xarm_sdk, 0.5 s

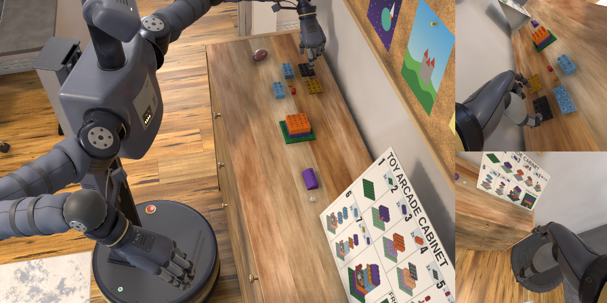R 337 -509 277, 0 0 -100, 100 0 0, 96, tips 15 -12 123, 21 106 124, 4 106 125, -13 107 122, -28 104 102. L 528 435 64, 0 -1 -100, -46 89 -1, 46, tips 14 -5 121, 15 -89 122, 6 -44 74, -10 -40 66, -22 -39 60. Base. Camera 606 -930 1187, -17 62 -77, 97 22 -4
right.set_servo_cartesian([337.0, -508.8, 277.1, 180.0, 0.0, 90.0])
right.set_gripper_position(850)
right.move_thumb(14.9, -12.0, 123.1)
right.move_index(21.1, 105.6, 124.2)
right.move_middle(3.9, 106.3, 125.3)
right.move_ring(-12.6, 106.7, 121.6)
right.move_little(-28.2, 104.4, 102.2)
left.set_servo_cartesian([528.2, 435.2, 64.2, -179.5, -0.4, -152.4])
left.set_gripper_position(407)
left.move_thumb(14.1, -5.1, 121.4)
left.move_index(14.9, -88.6, 122.4)
left.move_middle(6.3, -43.6, 74.1)
left.move_ring(-9.7, -40.2, 66.1)
left.move_little(-21.6, -39.0, 60.0)
base.move(0.0, 0.0, 0.0)

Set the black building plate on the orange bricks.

right.set_servo_cartesian([337.0, -509.2, 276.8, 180.0, 0.0, 90.0])
left.set_servo_cartesian([528.2, 452.7, 42.7, -179.8, -0.1, -158.5])
left.set_gripper_position(406)
left.move_thumb(14.0, -5.1, 121.4)
left.move_middle(6.3, -43.6, 74.0)
left.move_ring(-9.7, -40.2, 66.2)
left.move_little(-21.4, -38.4, 59.6)
